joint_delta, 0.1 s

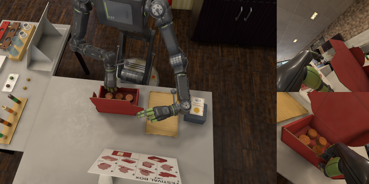R joints 32 14 -66 109 5 -86 55, 399 39 831, 0 1 -100, 97 26 0, 0, tips 17 43 122, 23 55 125, 4 54 124, -12 53 121, -27 54 109. L joints 29 32 1 55 123 -76 -81, 567 289 959, 36 -78 -51, -41 36 -84, 94, tips 14 8 124, 24 -101 126, 6 -101 126, -10 -40 66, -21 -39 60. Torso joints 459. Base. Camera 917 401 2011, -41 -16 -90, -29 96 -4

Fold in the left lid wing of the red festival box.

R497501499494497507501500t502529484i497481491m500494497r501497499l500500500 L501500500498500500499499t500500500i500500500m500500500r500500500l501499499 B500500500
